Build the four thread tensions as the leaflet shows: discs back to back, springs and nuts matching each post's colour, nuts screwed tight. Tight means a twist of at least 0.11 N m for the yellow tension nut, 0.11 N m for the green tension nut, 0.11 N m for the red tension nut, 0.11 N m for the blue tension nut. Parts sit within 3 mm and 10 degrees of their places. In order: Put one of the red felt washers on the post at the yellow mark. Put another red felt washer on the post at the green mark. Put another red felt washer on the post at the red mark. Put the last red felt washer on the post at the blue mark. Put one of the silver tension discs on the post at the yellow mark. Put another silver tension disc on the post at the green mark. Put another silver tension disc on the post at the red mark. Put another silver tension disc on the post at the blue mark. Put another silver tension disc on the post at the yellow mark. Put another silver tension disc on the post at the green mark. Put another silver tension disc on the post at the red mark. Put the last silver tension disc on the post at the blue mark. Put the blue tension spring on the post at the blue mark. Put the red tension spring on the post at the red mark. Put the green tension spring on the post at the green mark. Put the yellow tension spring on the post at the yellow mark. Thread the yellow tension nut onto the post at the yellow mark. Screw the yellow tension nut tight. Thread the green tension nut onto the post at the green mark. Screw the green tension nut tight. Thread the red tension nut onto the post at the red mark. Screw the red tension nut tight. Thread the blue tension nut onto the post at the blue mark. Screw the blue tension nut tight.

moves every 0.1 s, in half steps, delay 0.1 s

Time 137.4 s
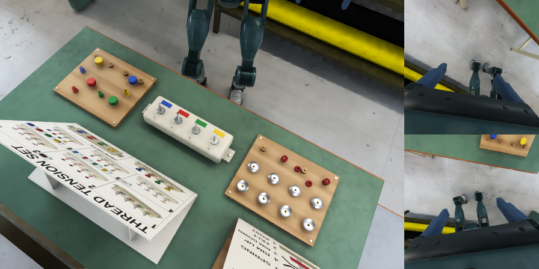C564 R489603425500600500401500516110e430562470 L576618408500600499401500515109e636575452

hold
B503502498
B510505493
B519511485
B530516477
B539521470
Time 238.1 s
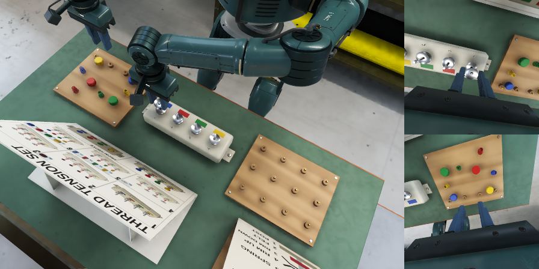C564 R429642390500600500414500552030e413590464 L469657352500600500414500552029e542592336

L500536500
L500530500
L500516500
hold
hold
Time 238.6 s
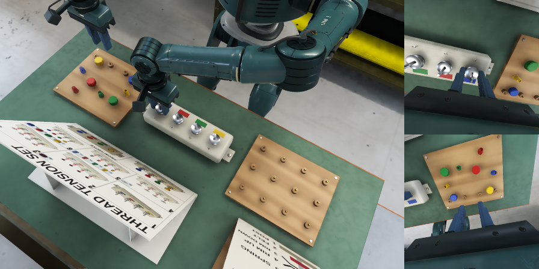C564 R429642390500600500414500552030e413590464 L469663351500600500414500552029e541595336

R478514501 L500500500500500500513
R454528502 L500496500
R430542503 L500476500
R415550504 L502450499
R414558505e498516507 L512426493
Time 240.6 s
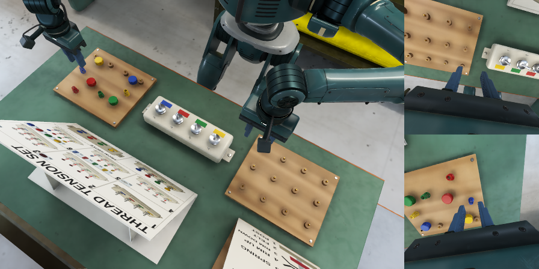C564 R403663391500600500414500552030e411597465 L535647321499600500414499552042e608590326

L599500456
L590500457
L574500465
L552500476
L528500487
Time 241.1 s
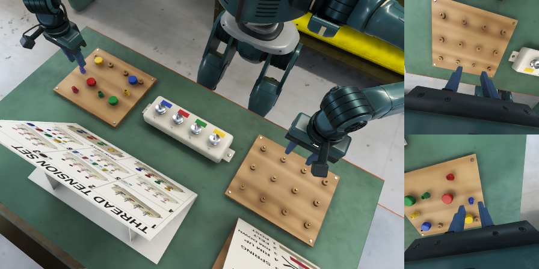C564 R403663391500600500414500552030e411597465 L559647310499600500414499552042e630596336

hold
hold
hold
R500520500
R500540497
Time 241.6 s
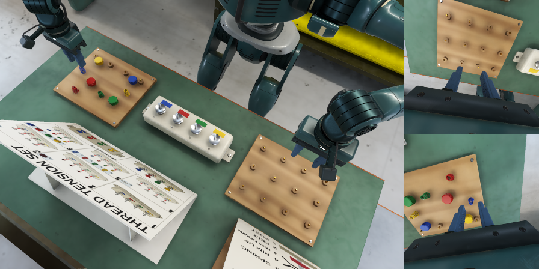C564 R403663391500600500414500552030e411597465 L560647309500600500414500552042e630597336

R502548499
R500542500
R500526500
hold
hold
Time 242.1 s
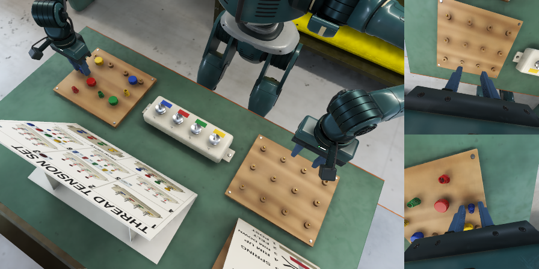C564 R403673391500600500414500552030e411600463 L560647309500600500414500552042e630597336

R500500500500500500478
hold
hold
hold
hold
hold
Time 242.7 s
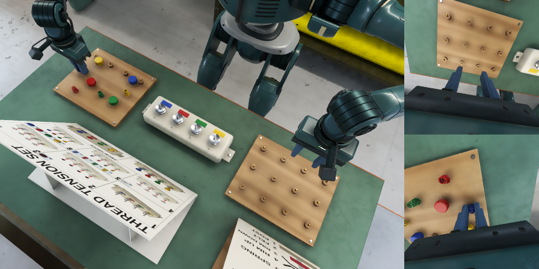C564 R403673391500600500414500552015e411600463 L560647309500600500414500552042e630597336

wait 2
R500474500
R503448498
R519424488
R536418478
R558430464500500500500e504466472
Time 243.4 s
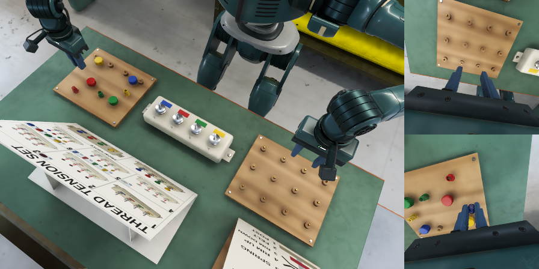C564 R404663390500600500414500552015e411598464 L560647309500600500414500552042e630597336

R575450454e505466456
R588474447e506470445
R592490443e508478437
R594498442e512480429
R595500444499500498500e515482426
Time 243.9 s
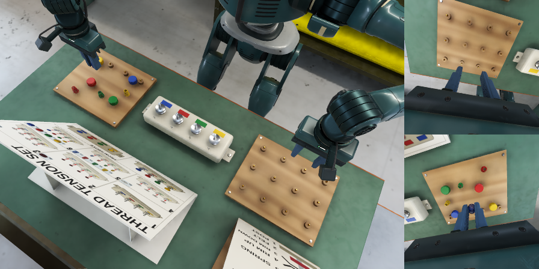C564 R427652376499600500414499552014e413589448 L560647309500600500414500552042e630596336

R594500445e519484426
R594500445e526484421
R592500443e532486419
R592500443e537488420
R591500444e541490422
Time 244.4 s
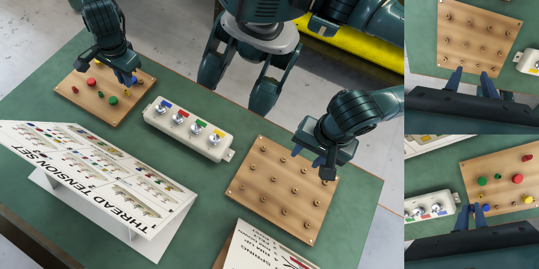C564 R449652363500600500415500552014e419585431 L560647309500600500414500552042e630596336

R584500449
R569502458
R548506471
R526504485
hold
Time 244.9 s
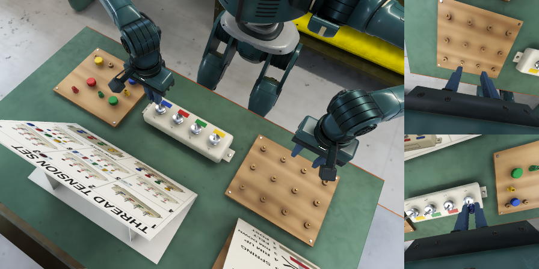C564 R469653351500600500414500552014e429584413 L560647309500600500414500552042e630596336

hold
hold
R498506501
R500510503
R501510502
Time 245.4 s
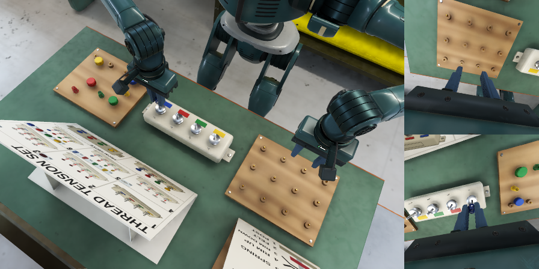C564 R470653351500600500414500552014e429585413 L560647309500600500414500552042e630596336

R501508502
R500510500
R500510500
R500508500
hold
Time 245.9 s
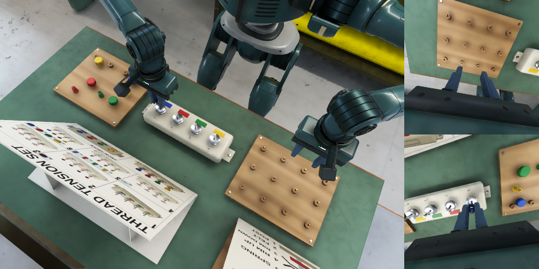C564 R470656352500600500415500552014e429586413 L560647309500600500414500552042e630596336

hold
hold
R500512500
R500526500
R500532500
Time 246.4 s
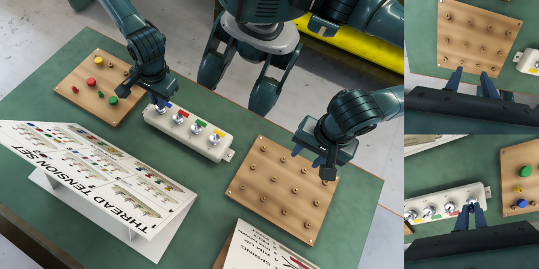C564 R470659352500600500415500552014e429587412 L560647309500600500414500552042e630596336

R500528500
R500518500
hold
hold
R500504500500500500514
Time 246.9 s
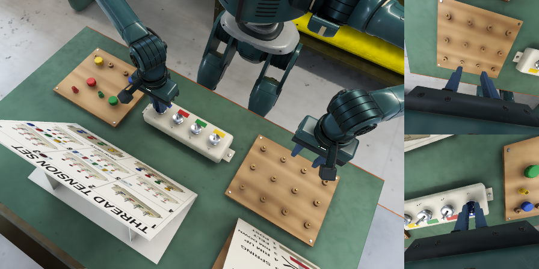C564 R470662352500600500415500552014e428589412 L560647309500600500414500552042e630596336

hold
hold
hold
R500488500
R500466500e504480505
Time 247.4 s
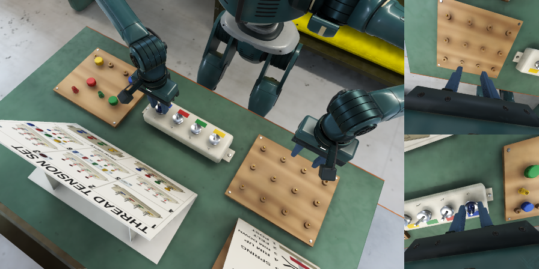C564 R470662352500600500415500552028e428589412 L560647309500600500414500552042e630596336

R485450504e496472518
R457452512e482478536
R430466520e470490550
R412484526e465502556
R403496528e463510560
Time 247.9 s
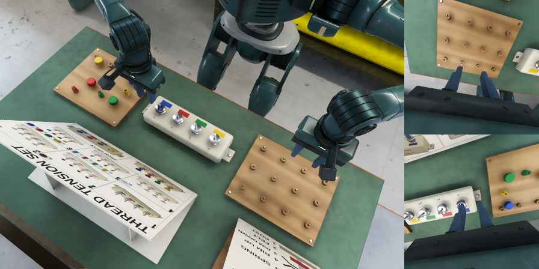C564 R457652355500600500415500552028e423585422 L560647309500600500414500552042e630597336

R400502530e467510560
R401502532
R400500530
R402500529
R402504529
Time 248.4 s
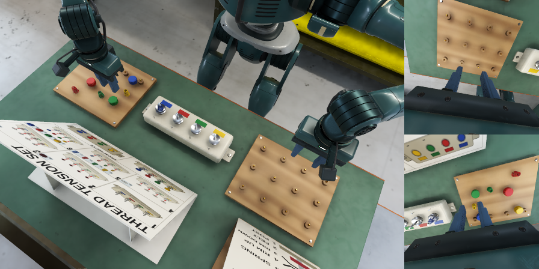C564 R431652363500600500414500552028e416589436 L560647309500600500414500552042e630597336

R402508529
R403512530
R407522530e491514524
R418536524e493514518
R437544520
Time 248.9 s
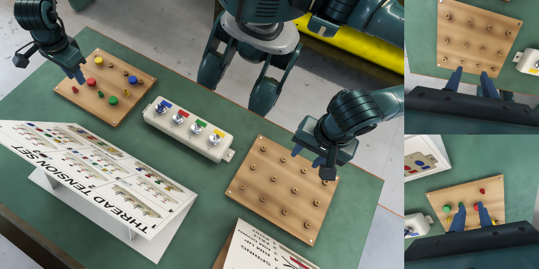C564 R406657370500600500414501552028e413593445 L560647309500600500414500552042e630596336

R462544513
R484532505
R496516501
hold
hold
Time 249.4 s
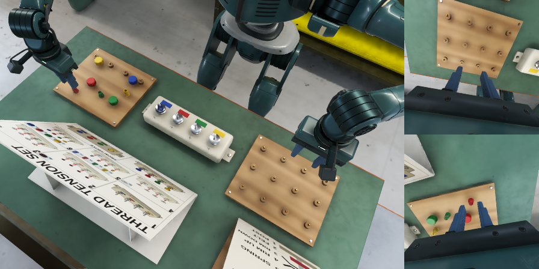C564 R401664372500600499414500552028e412596445 L560647309500600500414500552042e630596336

hold
R502518499
R502536496
R502542496
R502536499
R500522500500500500500
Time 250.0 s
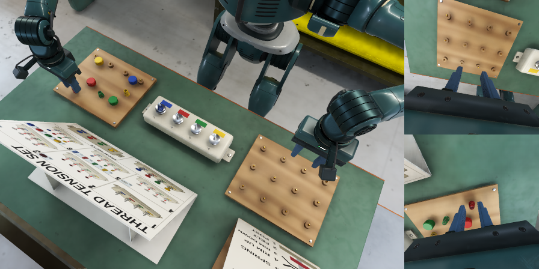C564 R401670371500600500414500552028e412598444 L560647309500600500414500552042e630596336

hold
R500500500
R500498500500500500480
hold
R500500500
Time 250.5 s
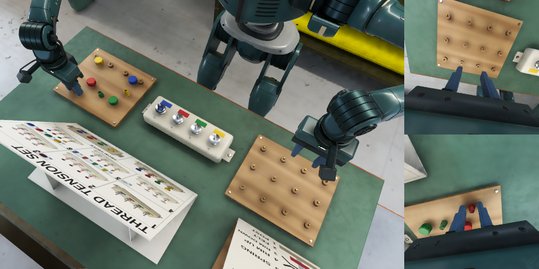C564 R401672371500600500414500552018e412600444 L560647309500600500414500552042e630596336

hold
hold
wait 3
R500476500
R503450498
R518426491
